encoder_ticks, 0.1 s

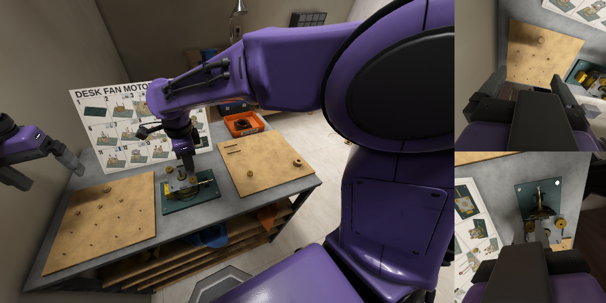R joints 163 -8 28 97 20 -76 143, 453 -39 112, 0 0 -100, -100 3 0, 21. L joints 170 13 6 97 12 -88 34, 478 269 178, 0 0 -100, 0 -100 0, 94. Torso joints 610. Base. Head -23 46. Camera 124 -31 478, 64 -27 -72, -39 -92 0
3900,1957,2366,3152,2272,1187,3672,21,3977,2193,2119,3150,2183,1041,2433,94,610,0,0,2048,1787,2570

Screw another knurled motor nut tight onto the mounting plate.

3900,1956,2365,3152,2273,1187,3676,31,3977,2193,2119,3150,2183,1041,2433,94,610,0,0,2048,1787,2570
